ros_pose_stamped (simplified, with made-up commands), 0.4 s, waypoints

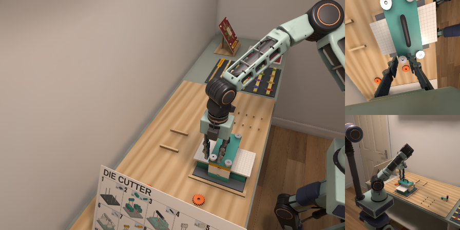R 475 117 968, 0 0 -100, -100 -1 0, 34. Base. Camera 338 681 1657, 35 -67 -65, -90 -43 -4
pose: {position: {x: 0.4750, y: 0.1170, z: 0.9683}, orientation: {x: -0.711, y: 0.704, z: -0.001, w: 0.002}}
gripper: {position: 0.0337}
base: {forward: 0.0000, left: 0.0000, turn_left: 0.000}

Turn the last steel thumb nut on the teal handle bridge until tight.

pose: {position: {x: 0.4750, y: 0.1176, z: 0.9684}, orientation: {x: -0.711, y: 0.703, z: 0.000, w: 0.003}}
gripper: {position: 0.0000}
base: {forward: 0.0000, left: 0.0005, turn_left: 0.000}
